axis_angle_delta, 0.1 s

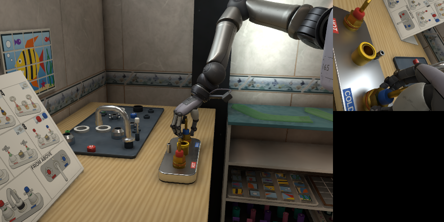R 455 -166 56, 0 1 -100, 96 26 0, 25, tips 13 19 105, 20 57 105, 5 57 105, -8 34 55. Base. Camera 622 707 396, -12 -95 -29, -99 12 1

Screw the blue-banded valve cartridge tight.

position: -0.1 -0.1 0.1; rotation: -0.03 0.01 -1.00 15.6; gripper: 0.7; thumb: 0.2 2.1 -0.6; index: -0.1 -0.7 -0.3; middle: 0.0 -0.7 -0.3; ring: 0.0 0.0 -0.3
